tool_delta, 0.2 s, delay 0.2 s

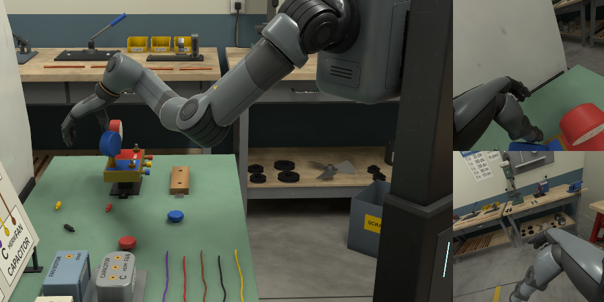R 447 383 1765, -74 64 18, 33 12 94, 96, tips 17 -13 122, 29 106 123, 6 107 125, -18 107 121. L -365 514 1477, -1 99 12, 100 0 4, 72, tips 16 -4 124, 28 -93 125, 6 -93 125, -17 -93 121. Base. Camera 671, 0 35 94, 100 0 0

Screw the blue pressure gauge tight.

R500500499500500500500 L476544497500500500504t502503499i500500500m500500500r500500500 B500500500
